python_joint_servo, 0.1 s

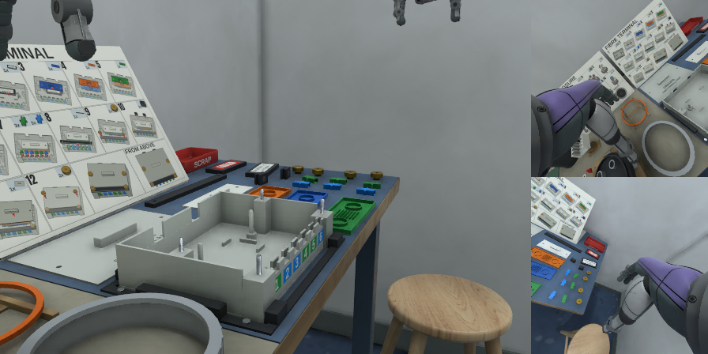R joints 25 59 18 116 61 -92 13, 418 -408 314, 0 0 -100, 100 1 0, 85, tips 15 -4 124, 24 94 126, 6 98 125, -10 40 66. L joints 64 91 -57 125 62 -55 43, 411 353 255, 0 0 -100, -100 0 0, 96, tips 15 12 123, 21 -106 124, 4 -106 125, -13 -107 122. Torso joints 510. Base. Camera 105 507 245, 59 -77 -25, -80 -60 -1
right.servo_j([0.431, 1.036, 0.322, 2.023, 1.065, -1.609, 0.227])
right.gripper.move(0.085)
right.move_thumb(0.015, -0.004, 0.124)
right.move_index(0.024, 0.094, 0.126)
right.move_middle(0.006, 0.098, 0.125)
right.move_ring(-0.010, 0.040, 0.066)
left.servo_j([1.121, 1.586, -0.996, 2.179, 1.078, -0.953, 0.757])
left.gripper.move(0.096)
left.move_thumb(0.015, 0.012, 0.123)
left.move_index(0.021, -0.106, 0.124)
left.move_middle(0.004, -0.106, 0.125)
left.move_ring(-0.013, -0.107, 0.122)
torso.move(0.510)
base.move(0.000, 0.000, 0.000)

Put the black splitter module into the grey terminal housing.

right.servo_j([0.461, 0.988, 0.191, 1.947, 0.988, -1.502, 0.188])
right.gripper.move(0.064)
right.move_thumb(0.015, 0.008, 0.124)
right.move_index(0.024, 0.083, 0.125)
right.move_middle(0.006, 0.086, 0.125)
